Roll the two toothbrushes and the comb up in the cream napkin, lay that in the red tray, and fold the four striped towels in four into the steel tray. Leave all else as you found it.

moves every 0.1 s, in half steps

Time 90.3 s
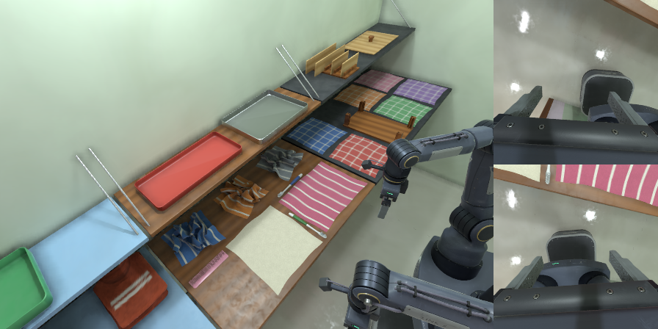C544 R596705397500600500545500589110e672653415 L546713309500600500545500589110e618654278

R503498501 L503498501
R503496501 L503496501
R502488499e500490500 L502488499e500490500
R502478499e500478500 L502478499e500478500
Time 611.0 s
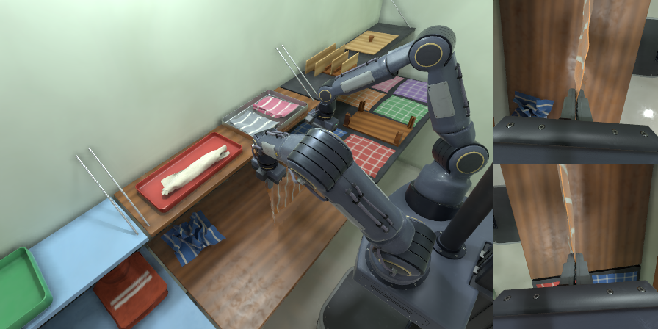C544 R549688466488599503429489569002e610584428 L498689413499599515573511432002e521592340

hold
hold
hold
hold
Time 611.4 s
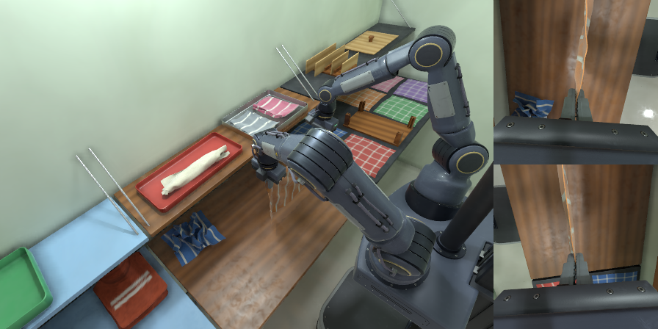C544 R549688466488599503429489569002e610584428 L498689413499599515573511432002e521592340

hold
hold
hold
hold
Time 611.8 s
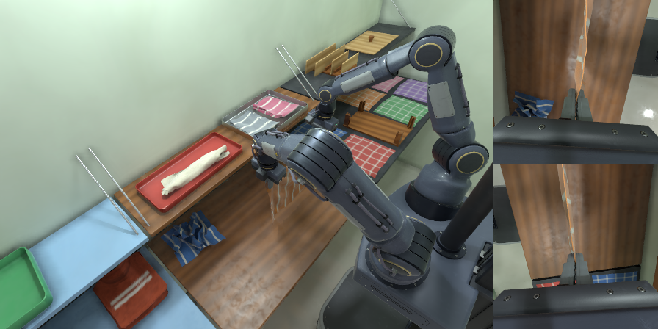C544 R549688466488599503429489569002e610584428 L498689413499599515573511432002e521592340

hold
hold
hold
hold
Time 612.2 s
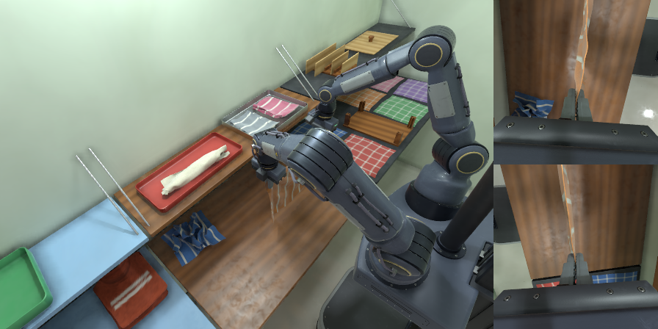C544 R549688466488599503429489569002e610584428 L498689413499599515573511432002e521592340

hold
hold
hold
hold
R486508516507500507500e487506499 L483512515505498508500
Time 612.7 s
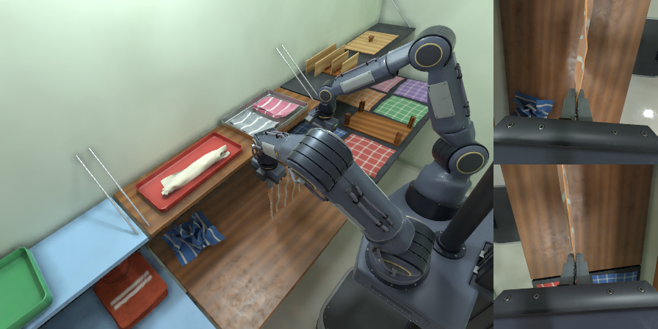C544 R549688466488599503429489569002e610584428 L498689413499599515573511432002e521592340

R471516532514500515500e479512501 L466524528512498516500
R465524538517502520500e478512507 L459532533515498521500
R469526534517502520500e483512506 L461532529517498523500
R480528524517502520500e486510504 L472534520517498523500
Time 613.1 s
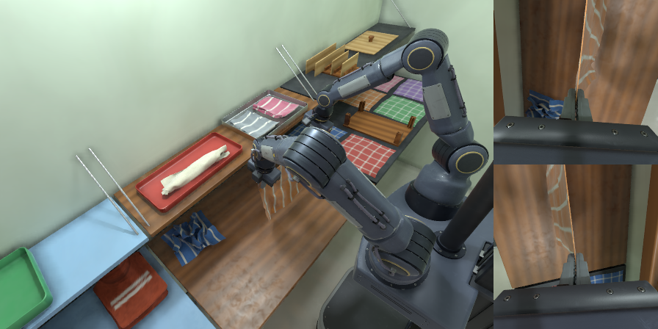C544 R543692473477596513431474568002e606586429 L490695419487596524571526435002e519594344

R486532518519502519500e486510504 L480536513515498521500
R493534511514502515500e484510508 L488536507512498516500
R499538506508500509500 L493538504
R502544503505500504500 L496542500503500505500
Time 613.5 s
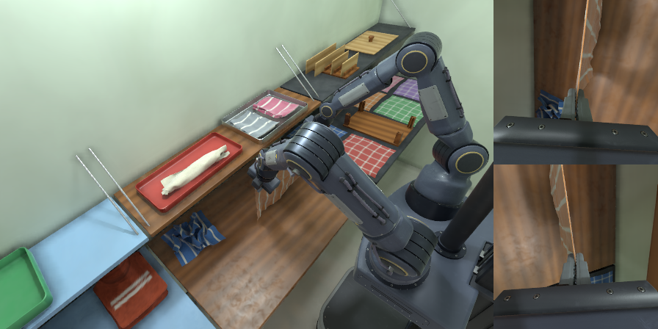C544 R540700476467592522435461566002e603588430 L487703421477592532569538438002e520595349

R504548500 L498546497502500503500
R513554490499500498500 L509554487499500498500
R526558481493500493500 L521558480494500494500
R538562469489500490500 L530560469490500492500
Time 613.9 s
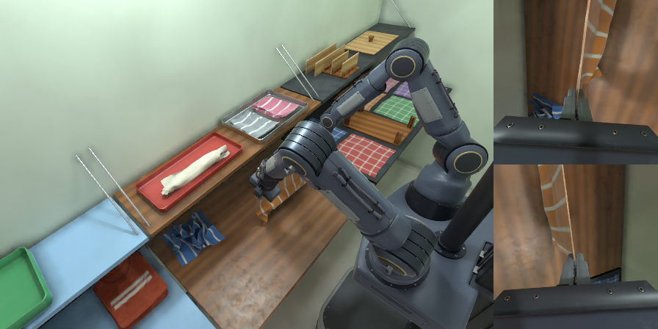C544 R542711474468593521435463566002e598593434 L488714420478593531569537438002e518598355

R545558462489498490500 L538556462489500490500
R547554459491498489500 L540550458489500490500
R547546461491500489500 L538544459489500490500
R545542462491500489500 L539540461489502490500
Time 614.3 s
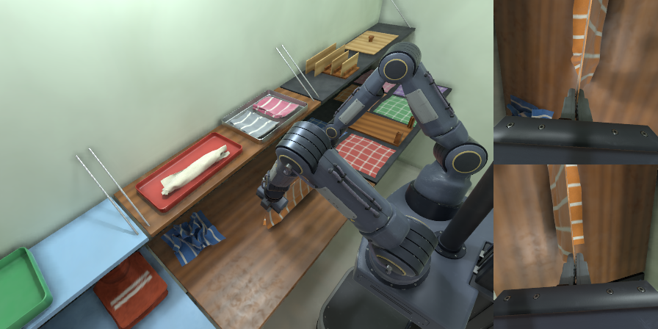C544 R550722466475596514432472568002e596596437 L496725412484596524571528435002e517601359

R547538461491500489500 L541536460491502489500
R547530461491498489500 L540528458491500489500
R546520460491498489500 L540520458489500490500
R547514459490498487500 L542512457489500490500
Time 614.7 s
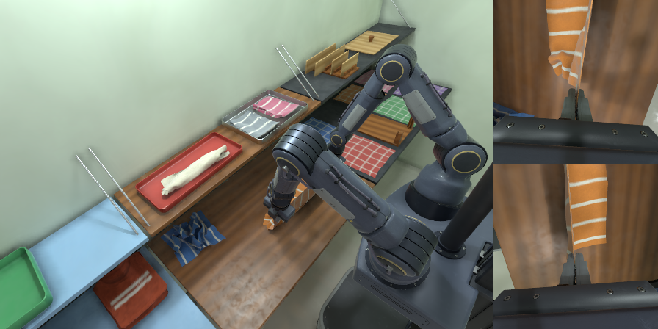C544 R559728458481598508430481568002e595598439 L504731405491598518572519433002e515603360

R548508460488500489500 L542506457488500489500
R547504461488500489500 L542502457488502489500
R547502459489500486500 L543502456487502487500
R547500459489498486500 L545500455487500487500
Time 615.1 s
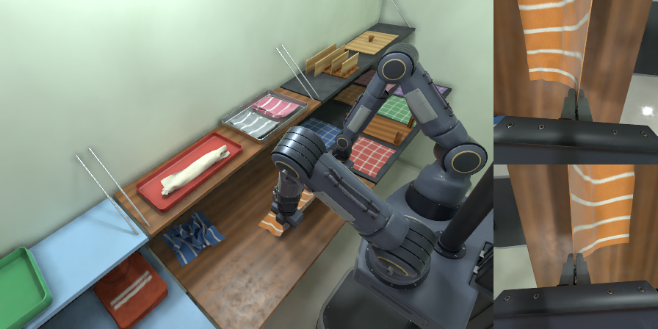C544 R567730450489599500428492569002e596597438 L512732397499599511572508431002e514603357

R547500461490498487500e503496493 L542500457488500489500
R532500475492500491500e500498496 L529498470
Re498500497
R506498499499500498500 L502498496499500498500
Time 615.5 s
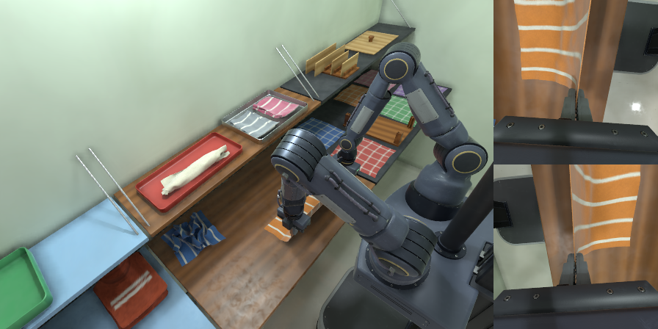C544 R573730445495600495428500569002e596596438 L518732391504600506572501431002e514603355

hold
hold
hold
hold
R497518507498500497500 L499520503496500498500
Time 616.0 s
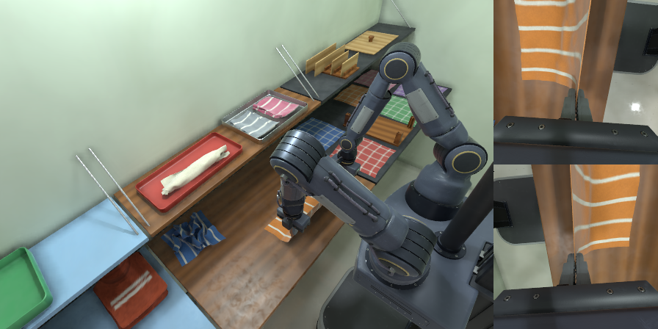C544 R573730445494600495428499569002e596596438 L518732391505600506572501431002e513603355

R490534514494500494500 L496538509492500495500
R481532522492498491500 L488536515491500494500
R475518528492498491500 L481518519493500493500
R470508531493500493500 L478506521495502492500
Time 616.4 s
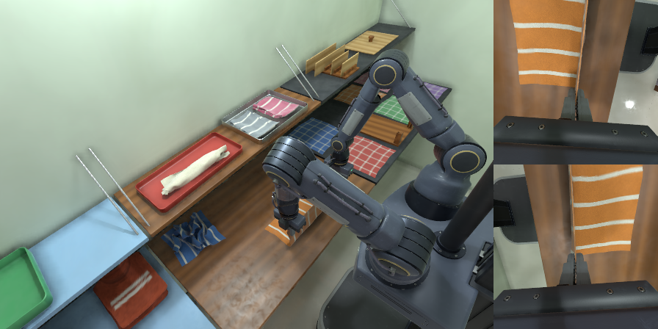C544 R569736449500600491427506568002e592603442 L516739394509600501572494431002e508611358

R466506533494500494500 L474504523493502493500
R464506537493500493500 L471504525493500493500
R466510536493498493500e476534510 L470506528493500493500
R465516534493500493500e472542513 L469514529493500493500
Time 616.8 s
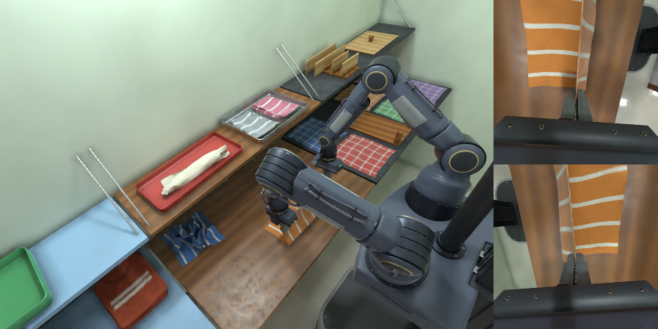C544 R562737456505599486427513568002e588609445 L510740400514599496571487431002e504617358

R466526533493500493500 L469522529493502493500
R468536532492500491500 L470530528493502493500
R471542530492498491500 L472536527493500493500
R475544525493498493500 L475538525493500493500
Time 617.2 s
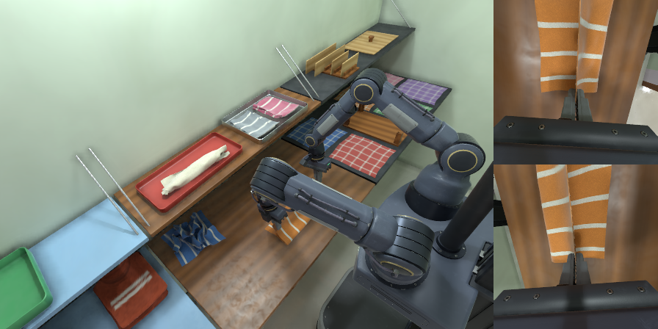C544 R555744463511597480428522566002e582621449 L503746406520598491570479431002e500628362

R479544523495500496500 L478538521494500494500
R483544518497500495500 L482536516495500496500
R487542513497500495500 L485536514495500496500
R493528507 L491524508
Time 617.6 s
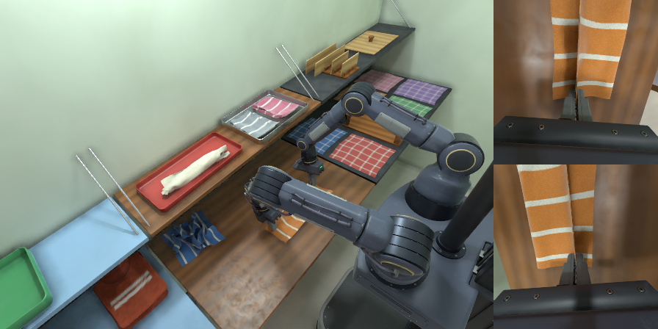C544 R550754466515596477429527565002e579633452 L499754410524596487569473432002e499639367

hold
hold
hold
hold
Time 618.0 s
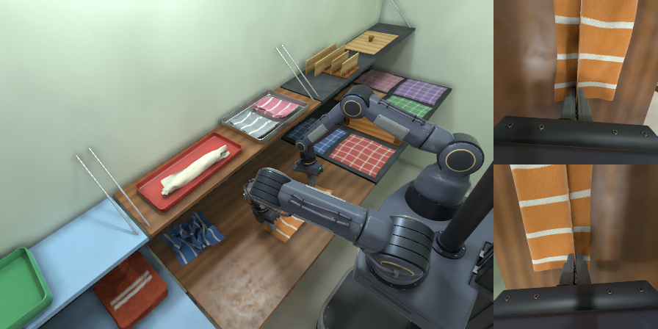C544 R550755467515596476429527565002e578635453 L499755410524596486568473432002e499641367

R498498504500500500520 L497496502500500500520
R494496509 L494494506
L494496506
hold
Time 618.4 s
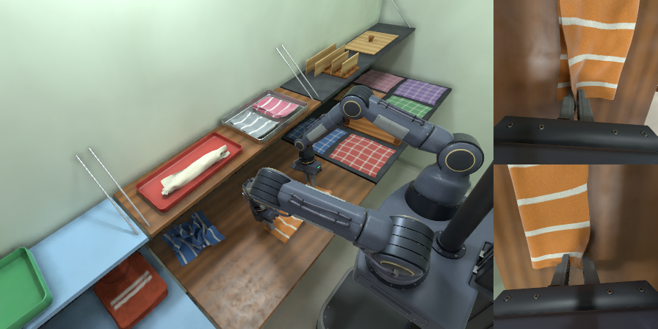C544 R549755468515596476429527565022e578636453 L498755411524596486569473432012e499641368

hold
hold
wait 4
R499498498
hold
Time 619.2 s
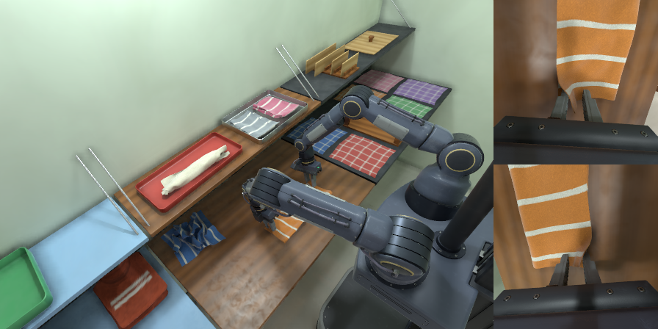C544 R549755468515596476429527565022e578636453 L498755411524596486568473432022e499641368

hold
R502498499
hold
R501498502501500502505 L500498500501500502505
R494498509507500507500 L491498508507500507500
R485498514513502513510 L485498517513500513510
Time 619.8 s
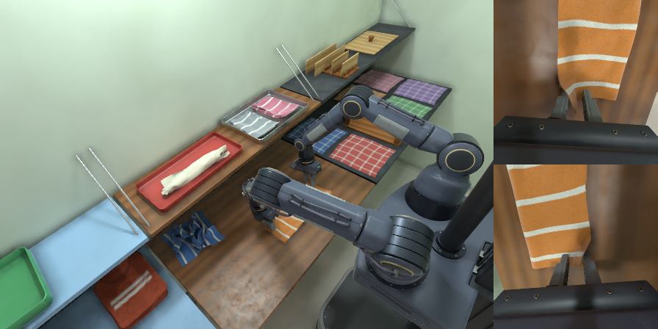C544 R548755469513597478429525566027e578635453 L497755412523597488569475432024e499641368

R485498514515502517500 L485498517515498517500
R489496509516502518500 L487496513516498518500
R495486503514500515500 L495484508514498515500
R498470497513500513504 L502470503512498511504
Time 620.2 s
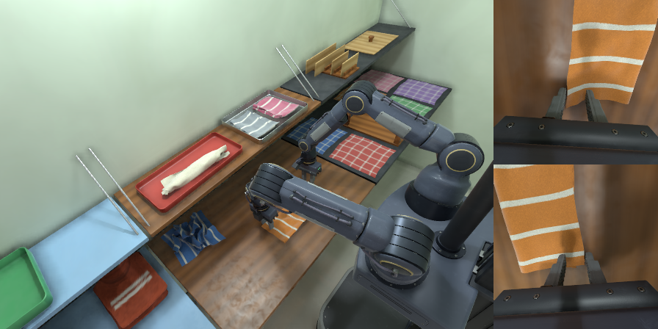C544 R545754471502599489428509568032e579630452 L494754415512599499572491431032e500635367

R504452491510502513500 L506452501510498513500
R506442487509502511500 L508442502509500511500
R505456490 L508456502506500506500
hold
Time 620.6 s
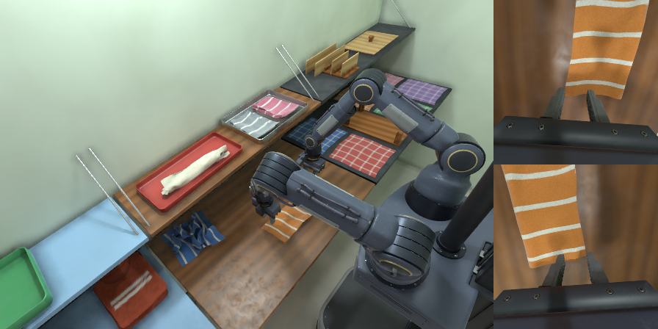C544 R546744469495600495428500569036e583619448 L495744416505600505572500431036e503625364

L502498499500500500500
hold
L502498499
R502496496501502502503 L503498501500502500500
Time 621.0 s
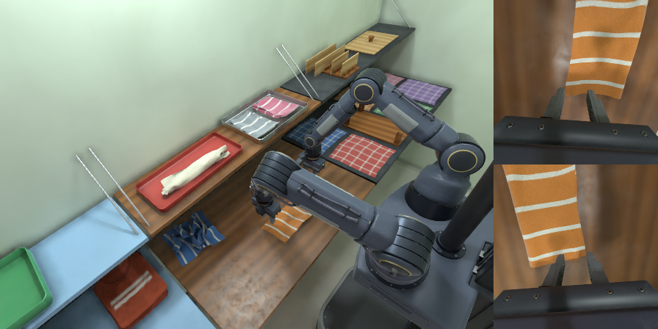C544 R546744469495600495428500569036e583619448 L495744416505600505572500431036e503624364

R506492487501514502500e495490484 L506492506500514500500
R507486474499528503500e493482474 L511486510502528499503
R508482467498534501500e495478470 L514482510502536499500
R507484465498536501500 L514484510501536497505
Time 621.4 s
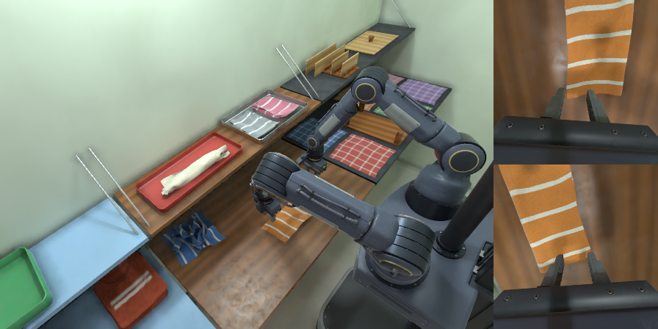C544 R547742465493600496440499580039e582615444 L497742417506600505560500420036e502625363

R507488465499536503500 L516486514501536497500
R505490466499536503504 L517490515501536497500
R502490466499536503500 L518492517502536499500
R500492467498536501500 L518492517501536497503
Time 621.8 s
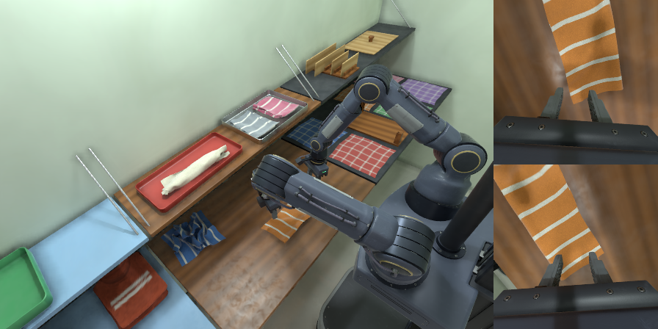C544 R547740458490599497462499593043e581611438 L500740420509600503538499407041e502626363

R500494467499538503500 L519494519501536497500
R499496465499538503503 L521496518501536497500
R498498466499536503500 L521496518502536499500
R496498467498536501500 L522498519502538499503
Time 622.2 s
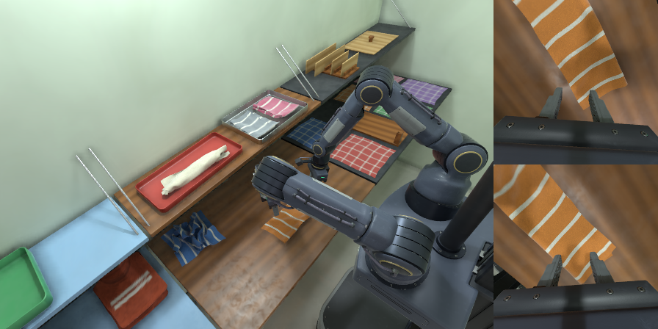C544 R546739451488599499488499599046e580609431 L503739424511599501512500401044e502629365

R496500467499536503500 L522500519501536497500
R493502467499536503500 L523502521501536497500
R491504468499536503500 L523504521499536498500
R490508466501536502503 L527506524499536498500
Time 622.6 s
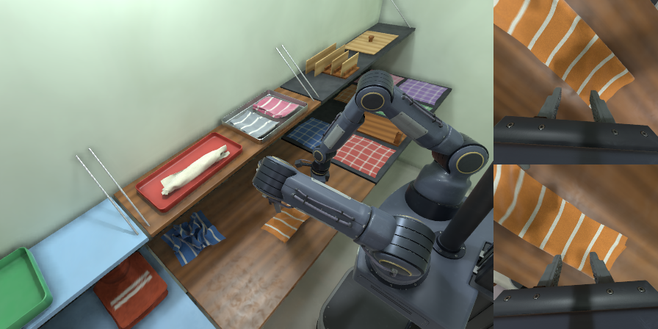C544 R545739444487599502514500599046e577609423 L507740428513599498486500401047e502632369

R490510466502536503500 L529510524499536498500
R490512466502536503500 L529512524501536497500
R489514467501536502500 L532514525501536497500
R486518466501536502500 L533516526499536498503
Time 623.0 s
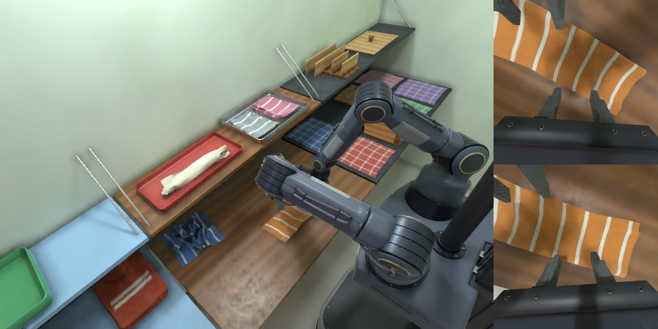C544 R542742437487599507540499592049e573612412 L513742434514599494461500408047e504637375

R483520466500536504500 L533520526499536498500
R485522465500536504500e481532436 L533522526499536498500
R485524465501536502500 L536524527499536498500
R484522467501532502500 L535522525499534498500e517540534
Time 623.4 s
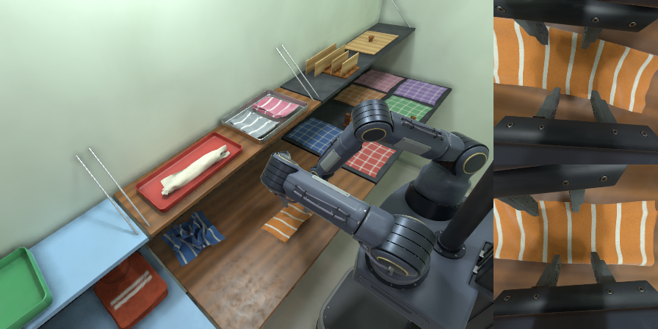C544 R539747430487599511562499578049e569618398 L520747439513599489439500421050e507643382

R489514479501520502500 L523514518502522499500
hold
R502498499500502500500
L502498499500500500500
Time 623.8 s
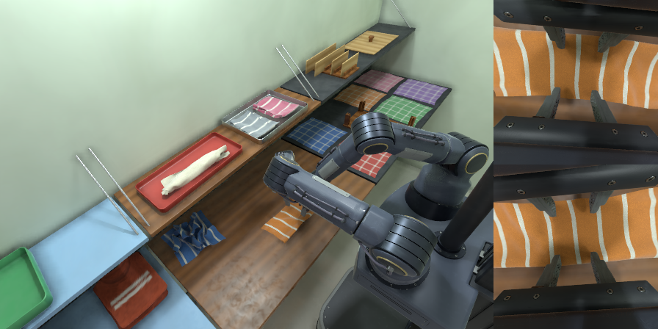C544 R537749428488598513569499572049e568622392 L523749442513599489431500428050e508646384

hold
L502500499
hold
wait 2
R502510499498498501500 L502508499500498500500
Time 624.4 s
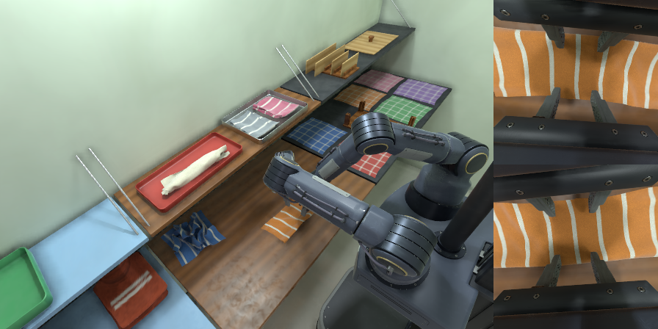C544 R537749428488598513569499572049e568622392 L523749441513599488431500428050e508647384

R503522501498496501500 L502520499
R503528501500496500500 L501528497498496501500
R504526500 L502528499
R503526498 L502526499
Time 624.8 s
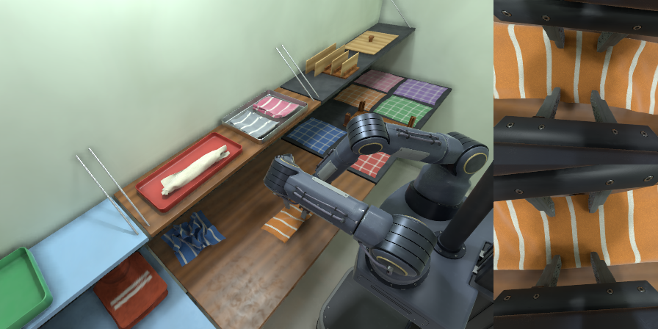C544 R537754428488599512567500574049e566625396 L522754441513598488433500426050e509650385

R502524499 L503524498
R502516499
L502504499
hold
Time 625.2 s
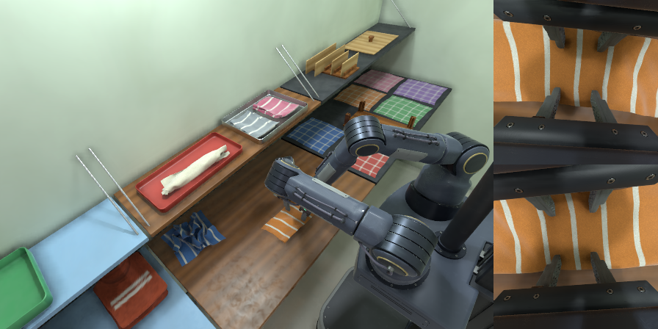C544 R537757428487598512568500574049e565627397 L523757441513598488433500426050e509652386

hold
R503502501500498500493 L502504499500500500493
hold
hold
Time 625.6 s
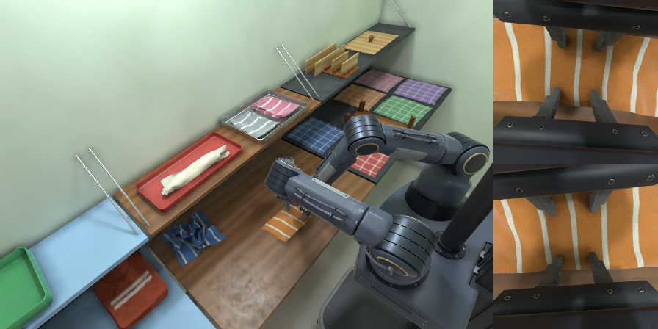C544 R537757428487598512567500574044e565627398 L523757441513599488433500426050e509652386

R502502499500500500496
L502504499500498500493
hold
R502502499500500500493 L502504499500500500493
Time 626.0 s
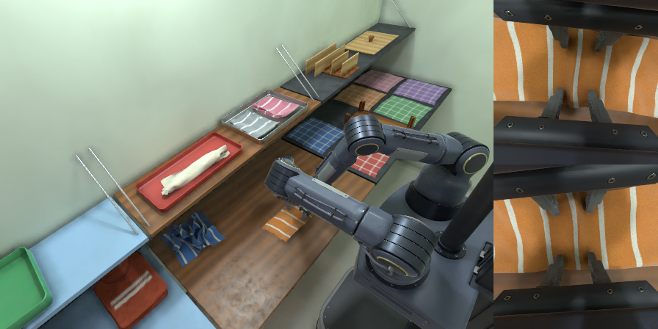C544 R537757428487598512567500574034e565627398 L523757441513599489433500426034e509652386

hold
R503502501500500500496 L503504498500500500497
hold
L502504496500500500497
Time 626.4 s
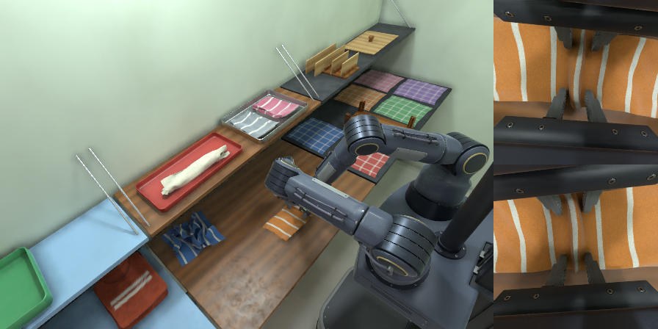C544 R537757428487599512567500574030e565627398 L523757441513599489433500426028e509652386

hold
hold
R502502499500500500493 L502504499499500498492
hold
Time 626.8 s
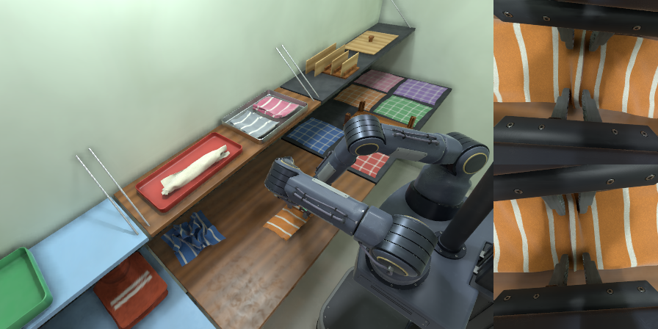C544 R537757428487599512567500574023e565627398 L523757441513599489433500426020e509652386

R502502499500500500497 L502504499500500500500
hold
R502502499500500500493 L502504499500500500493
hold
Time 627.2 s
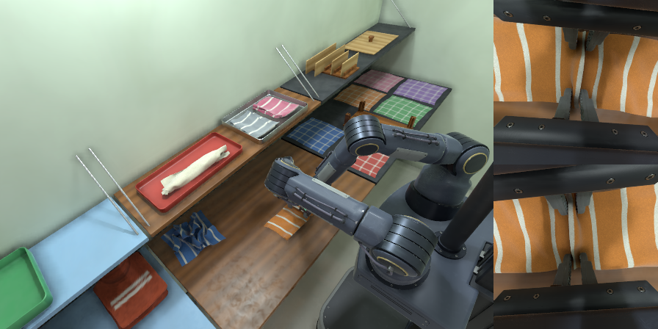C544 R537757428487599512567500574014e565627398 L522757441513598489433500426014e509652386

R502502499500500500494 L503504498500500500494
hold
R502502499500500500497 L503504498500500500496
hold
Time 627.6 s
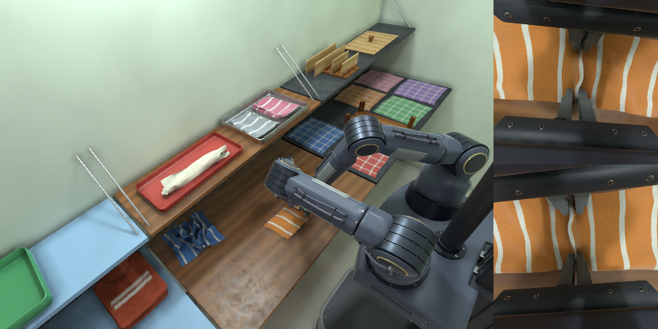C544 R537757428487599512567500574004e565627397 L523757441513599489433500426010e509652386

L502504499500500500497
hold
R503502498500500500497
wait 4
R503484498 L503486498
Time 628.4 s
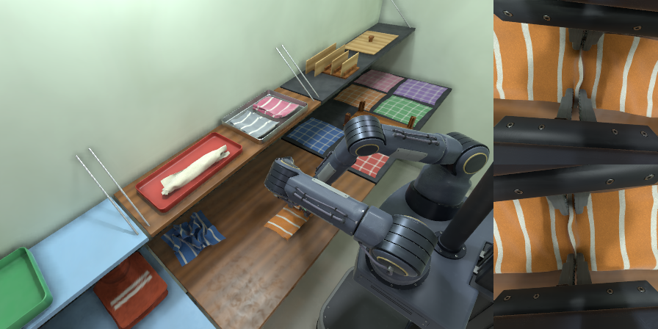C544 R537757428487598512567500574003e565627397 L523757441513599489433500426010e509652386

R505466497 L504466495
R507452496500498500500 L506452494500500500497
R508452495500496500500 L507450493500498500497
R508452495500496500500 L509452492500496500500
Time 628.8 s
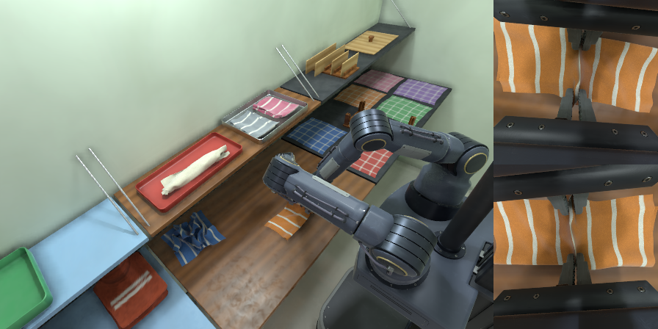C544 R538749427487599511566500575003e568620395 L523749440513599489434500425009e508645384

R508456495 L507456493500496500497
R507472496500498500500 L507472496500498500497
hold
L503498501
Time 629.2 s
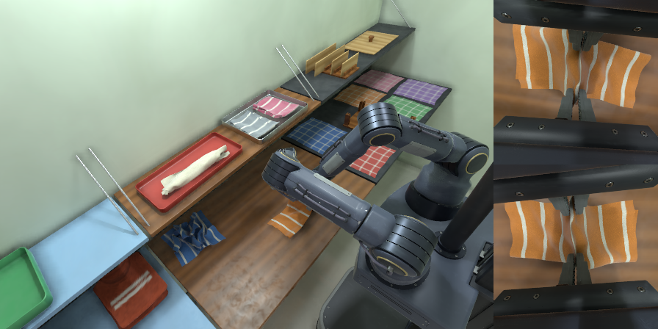C544 R539743426487599511565500576003e571616393 L524743439513599489435500424009e508641382

hold
hold
R503498498
hold
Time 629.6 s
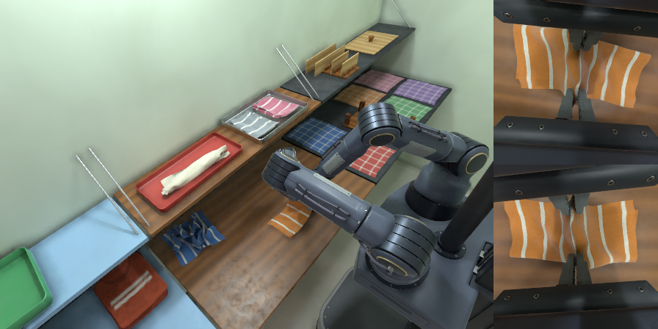C544 R539743426487599511565500576003e571616393 L524743439513599489435500424009e508641382

hold
hold
R507462496 L507462496
R514426492500498500500 L512426493500498500500
R516408488e551442457 L515408490
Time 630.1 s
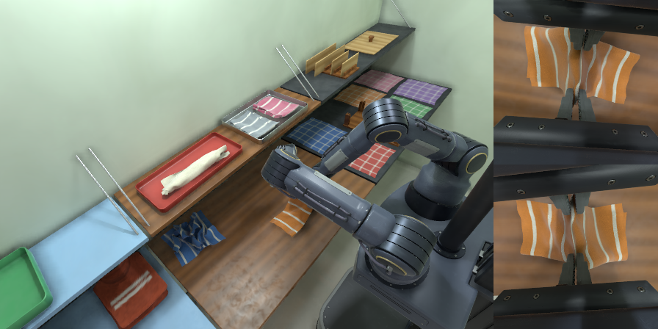C544 R540736426487598511565500576003e575610390 L525736439513599489435501424009e508635380

R515414490e549452458 L515414490
R511422495502498499500e546458464 L512420493
R510428501502496499500e543462475 L507426493497496499500
R509432504500486500500e541462491 L507432493500486500500
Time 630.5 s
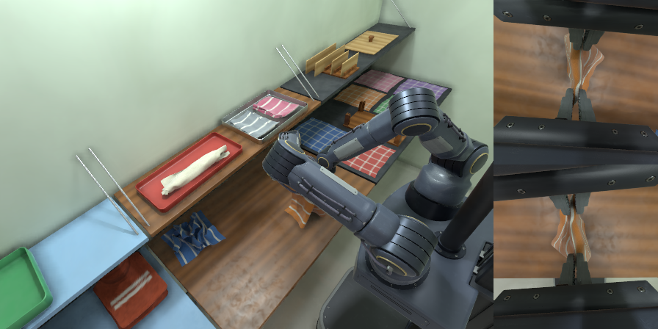C544 R542719424487598511564500577003e585600383 L527719437513599489436500423009e509624375

R509438506500476500500e539462509 L507438493500474500500
R512442511502470499500 L506442494500470500500
R514446515502468499500 L504446495502468499500
R515450517502468499500 L503448493502468499497
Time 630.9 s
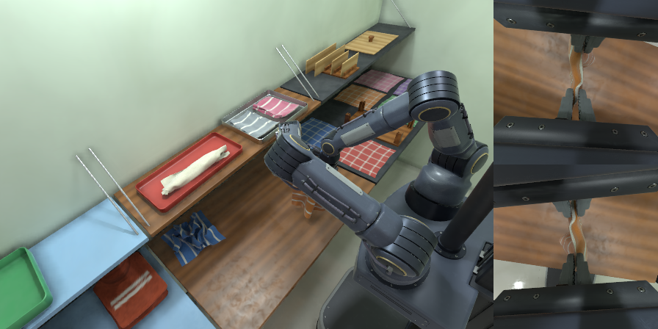C544 R544707426485598509547499588003e594592386 L528708436515599493453501412009e511616370

R514452515502468499500 L503452493499468498500
R512452516502468499500 L501452494499468498497
R512454516502470499500 L502452496502468499500
R511452517503468501500 L501452497503466501500
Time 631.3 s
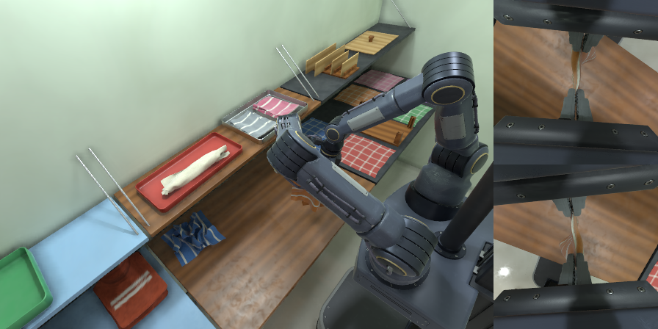C544 R547698430484598506527498596003e602585392 L528698435517598497475502403003e512609365

R508454516503464501500 L501454497503466501500
R504456518503464501500 L501456497503464501500
R501458521502464499500e525484529 L501456497503464501500e508476476
R499456522502464499500e522486528 L501458497502462499500
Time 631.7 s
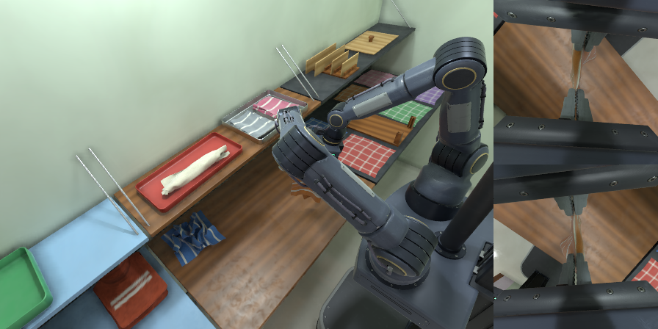C544 R547688434482598504501496600003e609581398 L528689435517599504500504400003e515603359

R498458523503464501500e521488529 L501458497502464499500
R494458525503464501500e520490532 L499458498503462501500
R494460525503464501500e516494533 L502458499501464502500
R493458526503464501500e516494533 L502458499501464502500
